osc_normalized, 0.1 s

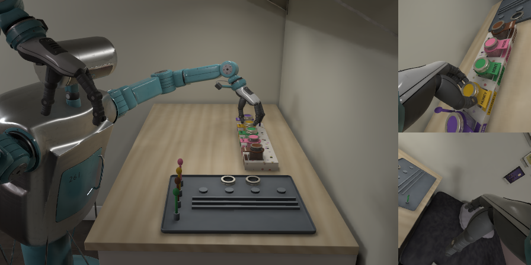R 444 -313 360, 0 0 -100, 100 0 0, 96, tips 15 -12 123, 21 106 124, 4 106 125. L 596 546 82, 1 0 -100, -97 24 -1, 39, tips 18 -20 124, 23 -74 125, 5 -72 125. Base. Camera 880 -840 566, -32 88 -36, 94 34 0

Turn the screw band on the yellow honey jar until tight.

[0.000, 0.000, 0.000, 0.000, 0.000, 0.000, -1.00, 0.000, 0.000, 0.000, 0.000, 0.000, 0.000, 0.000, 0.000, 0.000, 0.001, 0.004, 0.005, 0.011, 0.003, -0.068, 0.50, 0.000, 0.000, 0.000, 0.000, 0.000, 0.000, 0.000, 0.000, 0.000, 0.000, 0.000, 0.000]
